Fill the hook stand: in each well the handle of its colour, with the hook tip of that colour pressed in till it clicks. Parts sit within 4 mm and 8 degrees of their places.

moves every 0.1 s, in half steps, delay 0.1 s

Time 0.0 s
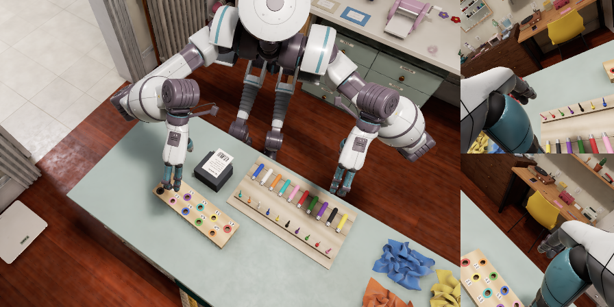C561 R462732368500600500471500404119t521487652i530630654m506630655e404753448 L588731364500600501529499596119t521514652i530370654m506370654e673759408

hold
R500496500 L500496500
R500490500e503492500 L500490500e500492500
R501478502e504482502 L501480502e500482503
R501470502e504472502 L501470502e501472504
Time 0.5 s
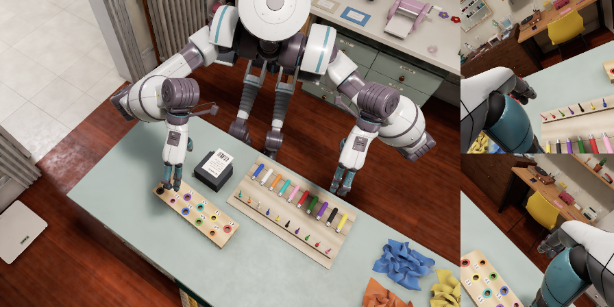C561 R462729368500600500471500404119t521487652i530630654m506630655e405751448 L588729364500600501529499596119t521514652i530370654m506370654e672757408

R500462503e505466504 L501462502e500464503
R500456500e507460502 L500454500e497458502
R500446500e508452501 L498446501e496452501
R500442500498500501500e509450498 L498442501e493450498
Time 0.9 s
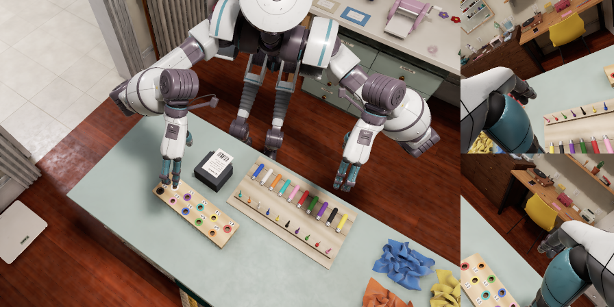C561 R462718368500600500471500404119t521487652i530630654m506630655e406743448 L588718364500600501529499596119t521514652i530370654m506370654e672748408

R500450500e506456501 L500450500498500501500e496456501
R500458500e504460502 L500458500e500462503
R500466500e504466502 L500466500e501466504
R500464500e504466502 L500466500e500466503
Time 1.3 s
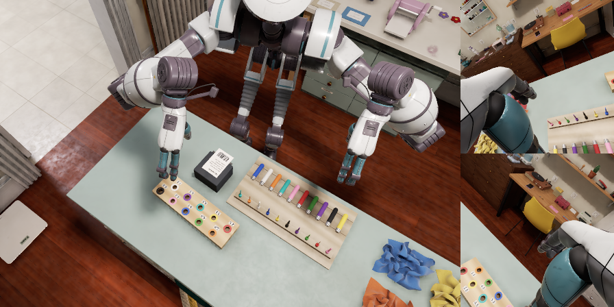C561 R462709368499600499471499404119t521487652i530630654m506630655e407734448 L588709364499600500529500596119t521514652i530370654m506370654e671739408

R500462500e506466501 L500464500e497464502
R500460500e507464502 L501460502e497462502
R501456502e505460504 L501456502e498456504
R501456502e505458504 L500456500e501454504
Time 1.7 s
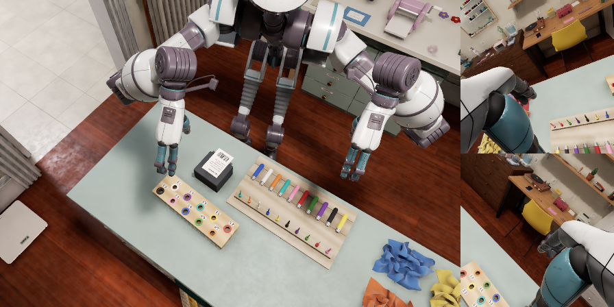C561 R462700368499600499471499404119t521487652i530630654m506630655e409726449 L588700364499600500529500596119t521514652i530370654m506370654e670731409

R501458502e505460504 L500458500e501456504
R500460500e505462504 L500458500e499458506
R500454500e506458505 L500456500e499456506
R500450500e506454505 L500452500e500452507
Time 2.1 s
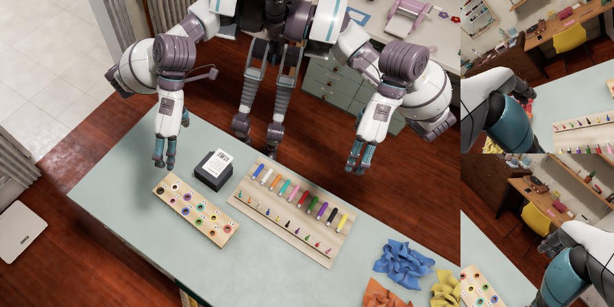C561 R462692369499600499471499404119t521487652i530630654m506630655e410718449 L588692364499600500529500596119t521514652i530370654m506370654e670722410

R500450500e506454505 L501450502e500450507
R501450502e508456507 L501450502497500500500e500452507
R501452502e506456508 L500452500e502452509
R501456502497500500500e506458511 L498456501e503454510
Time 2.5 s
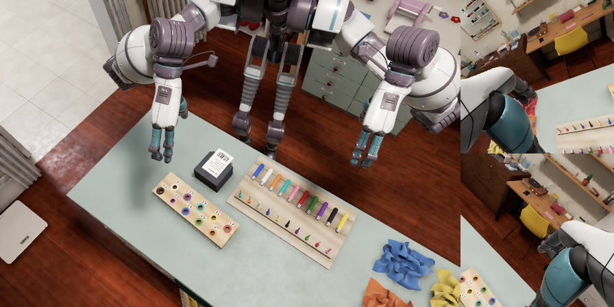C561 R462682369499600499471499404119t521487652i530630654m506630655e412708450 L588682365499600499529501596119t521514652i530370654m506370654e670712411

R500458500e507460512 L500458503e501454512
R500456500e510454513 L500454503e503452513
R500452500e511450511 L500452500e502448516
R501454502e513452513 L500454500e502450516
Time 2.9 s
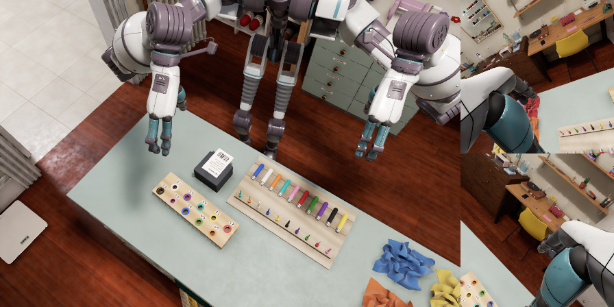C561 R463671369500600498471498404119t521487652i530630654m506630655e413698453 L588671365499600499529501596119t521514652i530370654m506370654e671701414

R501458502e512454516 L500458500e502452519
R500462500e512456519 L500462500e503454520
R499468498e515460519 L500466497e501458522
R499478498503500500500e515468523 L500476497e504462525
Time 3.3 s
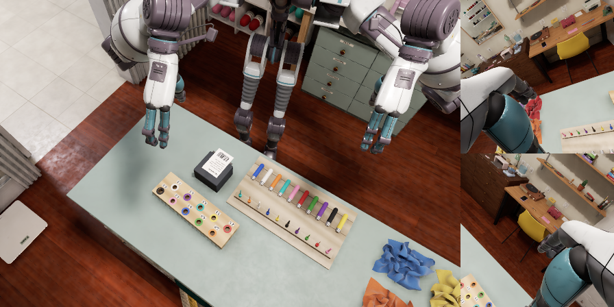C561 R463664369500600498471498404119t521487652i530630654m506630655e416689457 L588664365499600499529501596119t521514652i530370654m506370654e671692418

R498490497e515480519 L499488496503500500500e501474522
R499502496e513496510 L499498496e499488511
R500512493502500499500e508510501 L499508496
R499506496e504508495
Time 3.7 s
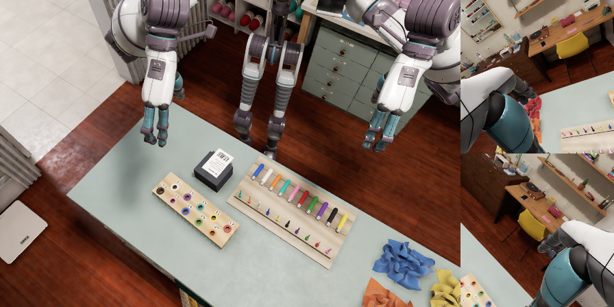C561 R462665368500600500471500404119t521487652i530630654m506630655e419688459 L588664364500600501529499596119t521514652i530370654m506370654e671689421

hold
L500494503500500500500
hold
B500501499
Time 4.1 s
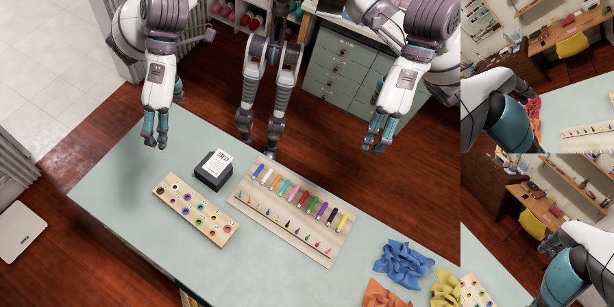C561 R462664368500600500471500404119t521487652i530630654m506630655e419688459 L588664364500600501529499596119t521514652i530370654m506370654e671689421

B500504496
B500509490
B499514484
B499519478
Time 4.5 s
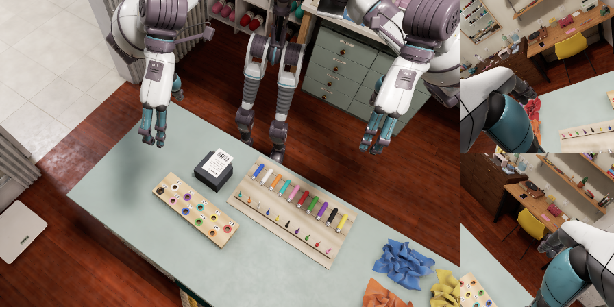C561 R460665370500600500467500405119t521487652i530630654m506630655e420688461 L585664362500600501532499595119t521514652i530370654m506370654e671689417

L506498501 B499523474
B500527469
B500531466
B500534462
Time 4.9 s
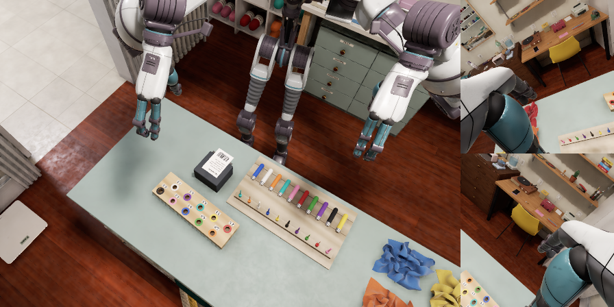C561 R457664375500600500460500408119t521487652i530630654m506630655e424688470 L582664357500600501539499592119t521514652i530370654m506370654e671689404

B500536459
B500538457
B499539456
B499539456
